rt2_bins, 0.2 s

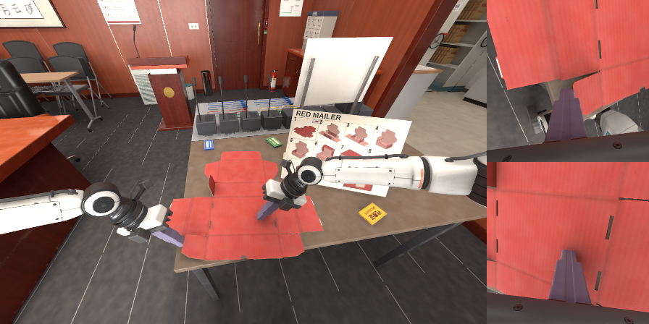R 449 -90 15, 4 44 -90, -5 -90 -44, 0. L 375 175 21, -2 -43 -90, -4 -90 43, 0. Base. Head -4 42. Camera 151 -5 551, 74 -5 -67, -7 -100 0

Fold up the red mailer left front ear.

0 128 128 128 128 128 128 254 127 119 138 130 128 128 254 128 128 128 128 128
